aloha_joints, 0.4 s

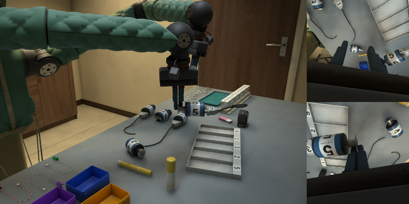R joints 111 -14 -107 55 -57 81 106, 802 387 991, -4 8 -100, -67 -74 -3, 3. L joints -35 119 38 96 125 -87 -85, 725 515 1057, -7 -20 -98, 96 -28 -2, 46. Torso joints 517. Camera 1300 -180 1265, -69 64 -33, 68 73 -1
[-0.603, 2.073, 0.657, 1.668, 2.181, -1.512, -1.479, 0.42, 1.931, -0.250, -1.866, 0.954, -0.994, 1.413, 1.851, 0.03, 0.517]

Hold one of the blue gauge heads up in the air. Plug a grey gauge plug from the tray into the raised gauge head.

[-0.602, 2.072, 0.656, 1.670, 2.180, -1.513, -1.477, 0.42, 1.837, -0.317, -1.921, 0.779, -1.011, 1.355, 1.978, 0.00, 0.517]
